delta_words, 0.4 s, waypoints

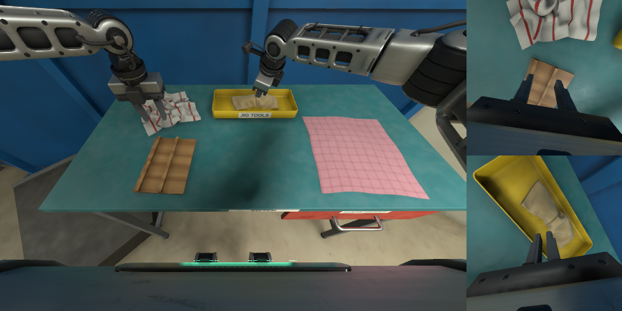R 96 331 513, -8 90 42, 41 -35 84, 10. L -239 318 369, -2 100 3, 99 1 11, 43. Base. Head 0 55. Camera 1298, 0 82 57, 100 0 0

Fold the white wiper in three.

R left 56 up 5 near 13 cw 8 tipleft 6 open 3 L left 13 down 13 away 8 tipaway 2 ccw 7 tipleft 1 close 3 B500500500
